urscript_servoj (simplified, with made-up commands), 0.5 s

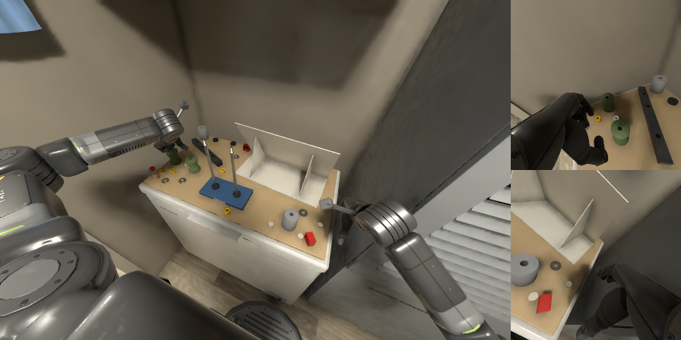R joints 36 27 -44 125 19 -104 52, 418 -108 990, 0 0 -100, 100 0 0, 96, tips 15 -12 123, 21 106 124, 4 106 125, -13 107 122, -28 104 102. L joints 71 79 -75 101 43 -85 124, 466 556 1054, 39 1 -92, 3 -100 0, 25, tips 16 -19 106, 16 -75 108, 6 -44 74, -10 -40 66, -21 -39 59. Torso joints 384. Base. Head 23 44. Camera 67 35 1480, 66 29 -70, 40 -92 0
right: servoj([0.6235, 0.4687, -0.7751, 2.1798, 0.3257, -1.8068, 0.9159])
right: rq_move(0)
right: set_thumb([0.015, -0.012, 0.123])
right: set_index([0.021, 0.106, 0.124])
right: set_middle([0.004, 0.106, 0.125])
right: set_ring([-0.013, 0.107, 0.122])
right: set_little([-0.028, 0.104, 0.102])
left: servoj([1.2468, 1.3776, -1.3113, 1.7663, 0.7479, -1.4872, 2.1689])
left: rq_move(188)
left: set_thumb([0.016, -0.019, 0.106])
left: set_index([0.016, -0.075, 0.108])
left: set_middle([0.006, -0.044, 0.074])
left: set_ring([-0.010, -0.040, 0.066])
left: set_little([-0.021, -0.039, 0.059])
set_torso([0.384])
set_base([0.000, 0.000, 0.0000])
set_head([0.4093, 0.7687])

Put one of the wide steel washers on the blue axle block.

left: servoj([1.0417, 1.4394, -1.3905, 1.6424, 0.6413, -1.2631, 2.4703])
left: rq_move(187)
left: set_middle([0.006, -0.043, 0.073])
left: set_ring([-0.010, -0.040, 0.065])
left: set_little([-0.021, -0.040, 0.060])
set_base([0.000, 0.000, -0.0001])
